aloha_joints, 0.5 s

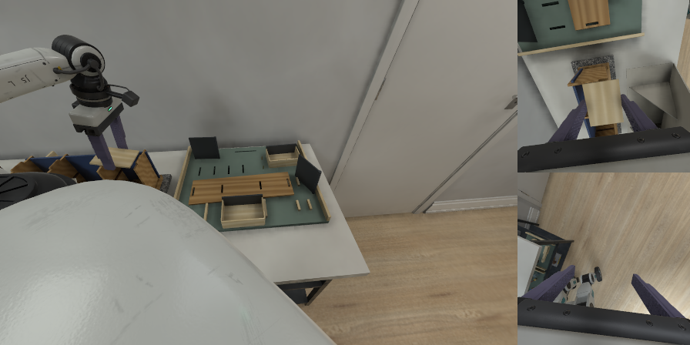R joints 124 80 -93 117 -70 114 -114, 330 -380 1121, 0 0 -100, -42 -91 0, 128. L joints 80 120 -77 106 -95 100 -57, 154 648 1009, -17 15 -97, -67 -74 0, 75. Torso joints 390. Base. Head 43 45. Camera 129 56 1361, 52 48 -71, 68 -73 0
[1.390, 2.102, -1.338, 1.848, -1.655, 1.752, -0.998, 0.58, 2.158, 1.400, -1.631, 2.039, -1.228, 1.982, -1.997, 1.00, 0.390, 0.000, 0.000, 0.000, 0.751, 0.784]

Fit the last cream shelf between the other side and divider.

[1.379, 2.109, -1.332, 1.816, -1.668, 1.749, -1.030, 0.51, 2.158, 1.401, -1.630, 2.039, -1.228, 1.982, -1.997, 1.00, 0.390, 0.000, 0.000, 0.000, 0.749, 0.784]
